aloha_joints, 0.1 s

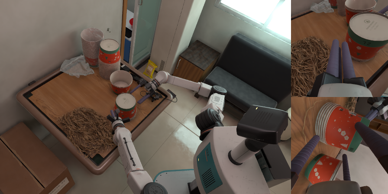R joints 120 136 59 108 111 67 117, 407 -577 96, 77 49 -41, -29 84 46, 105. L joints 95 -13 64 70 -4 0 117, 573 -443 134, 18 -90 -39, -96 -25 13, 12. Torso joints 660. Camera 596 276 1278, -17 -58 -79, -99 10 14
[1.661, -0.230, 1.125, 1.214, -0.068, 0.002, 2.045, 0.10, 2.101, 2.370, 1.034, 1.882, 1.933, 1.165, 2.041, 0.90, 0.660]

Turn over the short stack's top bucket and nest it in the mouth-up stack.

[1.623, -0.300, 1.115, 1.099, -0.059, -0.032, 2.053, 0.10, 2.116, 2.363, 0.993, 1.874, 1.934, 1.134, 2.034, 0.90, 0.659]
